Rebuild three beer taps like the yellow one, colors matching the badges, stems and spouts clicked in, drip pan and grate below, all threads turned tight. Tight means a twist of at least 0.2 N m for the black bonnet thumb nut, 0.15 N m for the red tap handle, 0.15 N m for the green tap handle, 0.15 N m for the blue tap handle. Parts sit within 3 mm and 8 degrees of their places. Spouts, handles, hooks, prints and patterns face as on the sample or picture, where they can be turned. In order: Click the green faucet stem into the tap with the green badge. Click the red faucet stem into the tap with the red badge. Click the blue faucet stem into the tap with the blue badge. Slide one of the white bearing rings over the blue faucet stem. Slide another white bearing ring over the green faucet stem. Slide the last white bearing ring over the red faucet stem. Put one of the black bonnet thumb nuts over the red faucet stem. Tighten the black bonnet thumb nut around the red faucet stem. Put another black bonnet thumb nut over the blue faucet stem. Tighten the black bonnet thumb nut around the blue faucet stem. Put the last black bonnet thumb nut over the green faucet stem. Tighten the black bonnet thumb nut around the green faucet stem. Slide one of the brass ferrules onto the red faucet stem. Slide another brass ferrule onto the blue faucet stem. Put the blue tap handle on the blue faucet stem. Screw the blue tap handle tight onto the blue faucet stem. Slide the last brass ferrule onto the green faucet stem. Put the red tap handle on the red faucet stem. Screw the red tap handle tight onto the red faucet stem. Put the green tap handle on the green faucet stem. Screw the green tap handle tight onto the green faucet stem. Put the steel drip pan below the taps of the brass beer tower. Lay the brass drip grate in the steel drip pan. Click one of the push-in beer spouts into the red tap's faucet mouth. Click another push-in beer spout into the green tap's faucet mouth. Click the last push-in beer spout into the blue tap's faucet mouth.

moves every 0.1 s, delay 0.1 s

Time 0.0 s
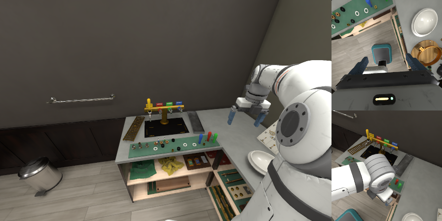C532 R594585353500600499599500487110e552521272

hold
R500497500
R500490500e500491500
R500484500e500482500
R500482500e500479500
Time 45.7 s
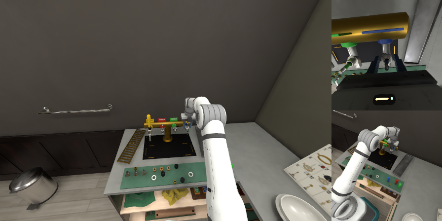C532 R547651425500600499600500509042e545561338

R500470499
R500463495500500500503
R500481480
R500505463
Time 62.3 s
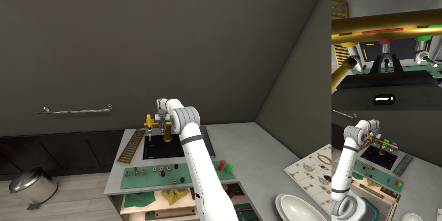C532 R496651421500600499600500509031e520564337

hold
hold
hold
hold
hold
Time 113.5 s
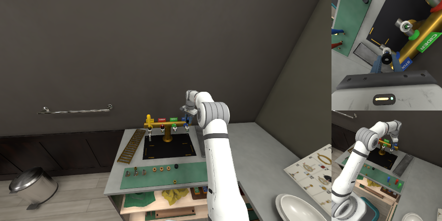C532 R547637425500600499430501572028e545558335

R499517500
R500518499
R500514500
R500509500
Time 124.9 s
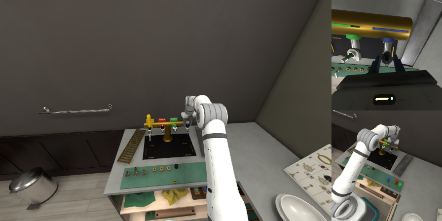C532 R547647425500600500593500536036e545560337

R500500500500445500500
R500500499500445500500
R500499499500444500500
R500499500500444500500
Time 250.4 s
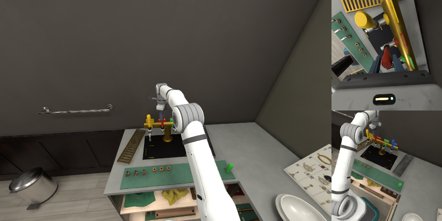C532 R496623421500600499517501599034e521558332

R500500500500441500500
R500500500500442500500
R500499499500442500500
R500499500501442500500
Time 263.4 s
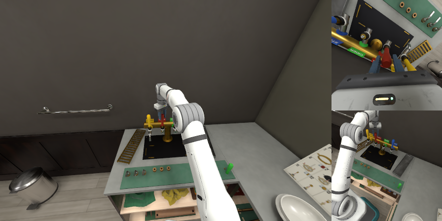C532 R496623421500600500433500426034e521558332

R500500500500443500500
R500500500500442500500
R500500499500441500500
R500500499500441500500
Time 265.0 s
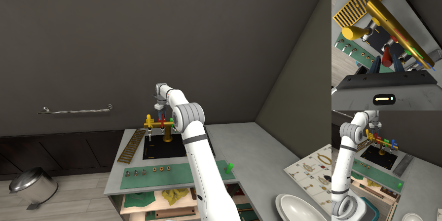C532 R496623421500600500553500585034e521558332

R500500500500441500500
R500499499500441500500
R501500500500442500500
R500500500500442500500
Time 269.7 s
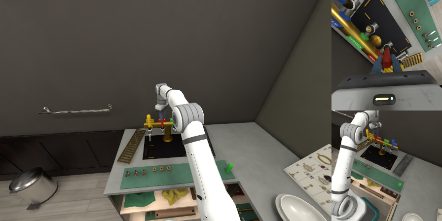C532 R496624421501600499441500419026e521558332

R498500500500526501500
R499500500500516501500
R499500500
hold
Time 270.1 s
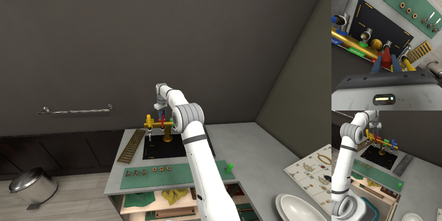C532 R496624421500600499425500434026e521558332

R499500500500503500500
hold
hold
R499500500500503500511
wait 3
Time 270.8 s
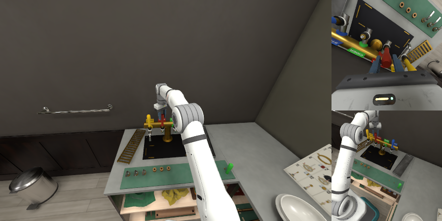C532 R496624421501600499424500435037e521558332

hold
hold
R501493499
R501484499
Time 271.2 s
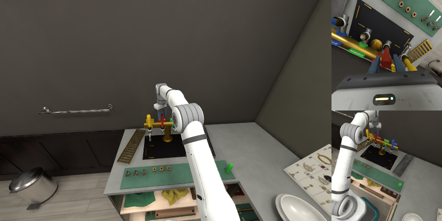C532 R496623421500600499423500436037e521558332

R502469498500498500500
R507462496500495500504
R523472488500484500500
R539491479500473500500
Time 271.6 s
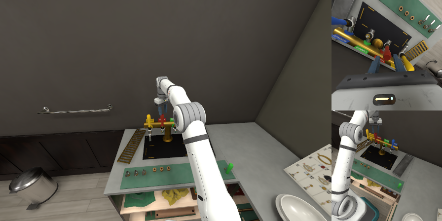C532 R499611420500600500427500431041e522556331

R548508473500467500500
R549520473500466500500
R548526474500466500500
R548526474500467500500
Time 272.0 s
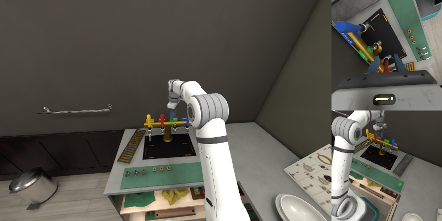C532 R521617407500600500473500404041e534541317

R549525473500467500500
R549525473499466500500
R549525474499466499500
R548525475500466499500
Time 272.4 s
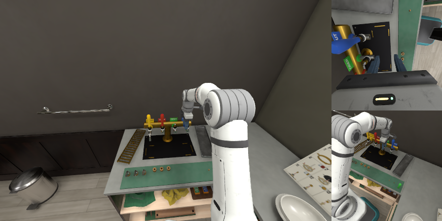C532 R539627397499600499516499401041e541536312

R548525474500466500500
R548525473500466500500
R549526474500466499500
R549525474500466499500
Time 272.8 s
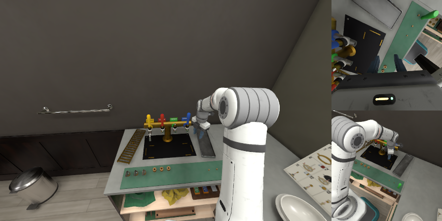C532 R560638386499600500561500421041e549533307

R548525473500466500500
R548525473500466500500
R549526474500466499500
R549526474500466499500
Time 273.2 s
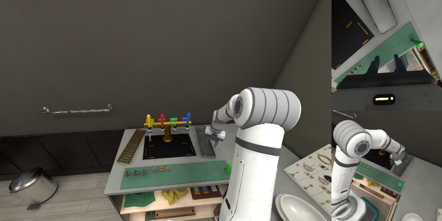C532 R583650373499600500594501466041e560534305

R549526474500466499500
R548525474500466499500
R544523476500469499500
R538520479500473499500
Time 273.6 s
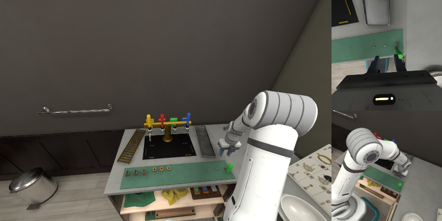C532 R601660364499600500600501508041e568536306

R528515484499480500500
R518509490499487500500
R508504496500494499500
hold
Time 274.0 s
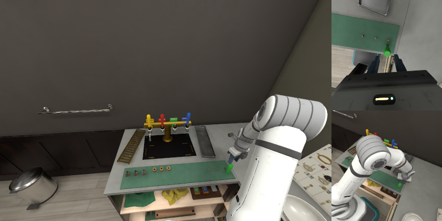C532 R611666358499600499594501534041e576539306

hold
R500499500500500500500
hold
hold
R500506500
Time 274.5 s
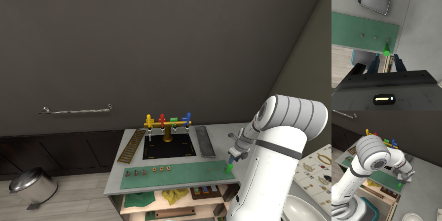C532 R611666358500600499594501534041e576539306

R500513500
R500519500
R499522500
R499523500
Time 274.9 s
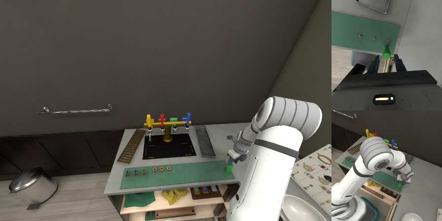C532 R611672358499600499594501534041e578541308

R500523500
R500519500
R500515500
R500508500
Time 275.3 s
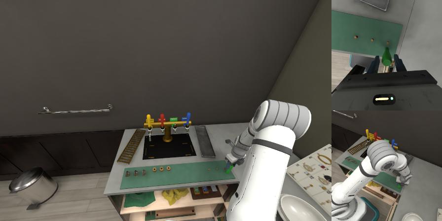C532 R611681358499600499594501534041e581546313

hold
hold
R500500500500500500460
R500500500
hold
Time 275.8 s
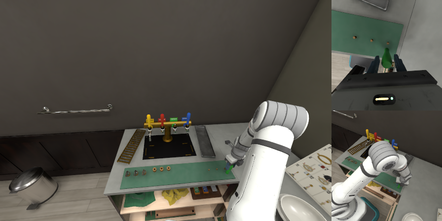C532 R611682358500600499594501534041e582547314

hold
hold
hold
hold
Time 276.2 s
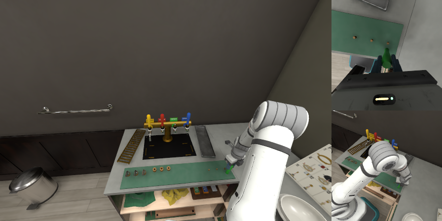C532 R611682358499600499594501534026e582547314

hold
R500492500
R498483501500499500500
R490472506500492500500
R480464514500484500500
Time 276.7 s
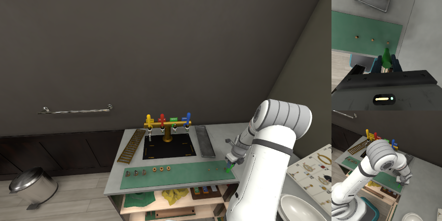C532 R610676359500600499592501539026e579544312

R469463523500474500500
R460467529500466500500
R455469532500462500500
R454469533500462501500
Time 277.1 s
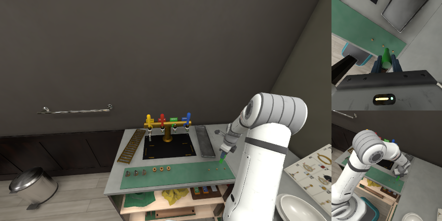C532 R597663369500600499571500571026e570539310

R455469532500463501500
R456469532500463500500
R455469532500462500500
R455470532500462501500
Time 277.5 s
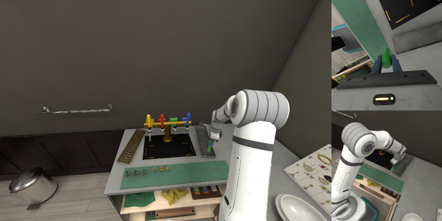C532 R575647384501600499515501599026e557536311

R455470532500462501500
R455470532501463501500
R455469532501463500500
R456469532500462500500
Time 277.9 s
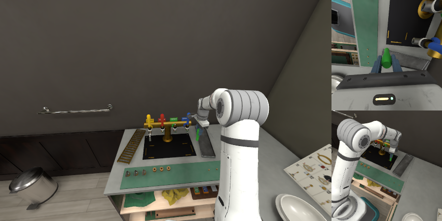C532 R558636396500600499467501594026e550537313

R456470532500462500500
R455470532500463501500
R455469532500463501500
R456470532501463500500
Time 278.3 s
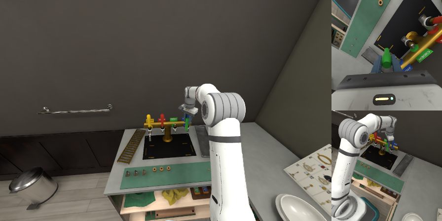C532 R539623410500600499422501562026e542542319

R459476530501465500500
R464484525500469500500
R477498516500480501500
R490510508500491501500
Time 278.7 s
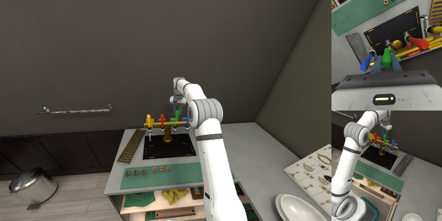C532 R523614422501600499402501518026e535552329

R498509502
R500503500
hold
hold
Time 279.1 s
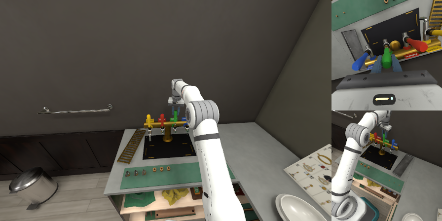C532 R521617423500600499401500515026e533554332

hold
hold
R500504499
R500509499
R500511499
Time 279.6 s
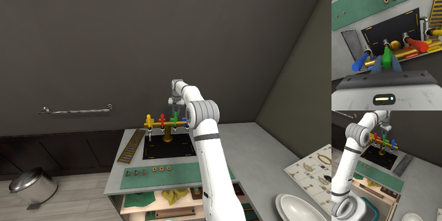C532 R521619423500600499401500515026e533554332

R500510500
R500509500
R500507500
R500504500
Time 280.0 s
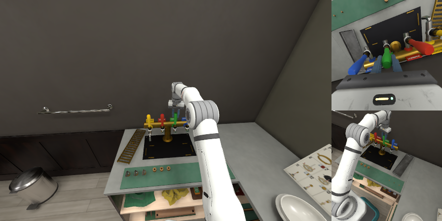C532 R521623423500600499401500515026e533555332

R500501500
hold
hold
R500501500500523500500
R500501500500547500500
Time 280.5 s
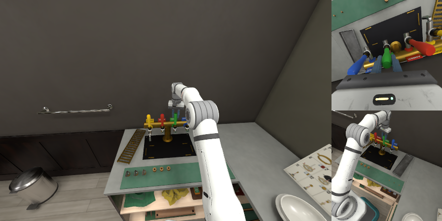C532 R521623423500600499401500515026e533555332

R500501499500558500500
R500501499500559500500
R500501499500559500500
R501501499500559500500
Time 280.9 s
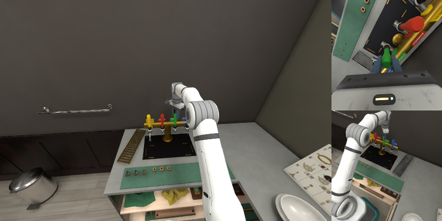C532 R521623423500600499447501585026e533555332

R501501499500559500500
R501501499500558500500
R501501499500558499500
R501501499500559499500
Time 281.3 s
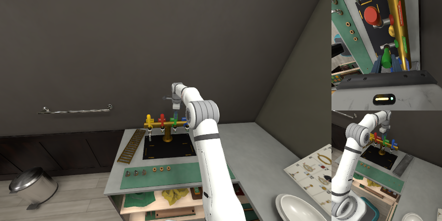C532 R521623423500600500530500595026e533554332

R501501499500559500500
R501501499499559500500
R500501499499559500500
R500501499499558500500
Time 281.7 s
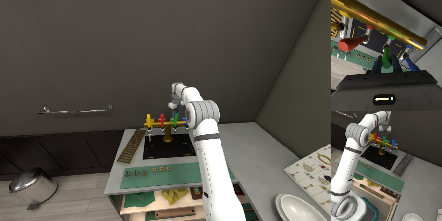C532 R521623423500600500587500549026e533554332

R500501499499558500500
R500501499499559500500
R500501498499559500500
R500501498499558500500
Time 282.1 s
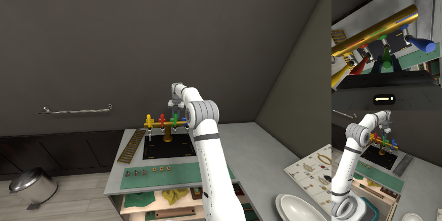C532 R521623423500600500589500455026e533554332

R500501499499558500500
R500501499499559500500
R500501499500559500500
R500501499500558501500
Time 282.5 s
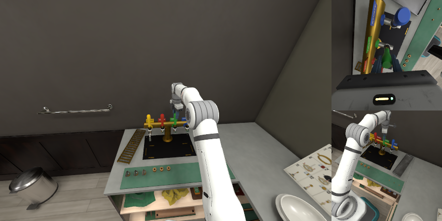C532 R521623423500600500524500403026e533554332

R500501499500558501500
R500501499500559501500
R500501499500559501500
R500501499500554501500
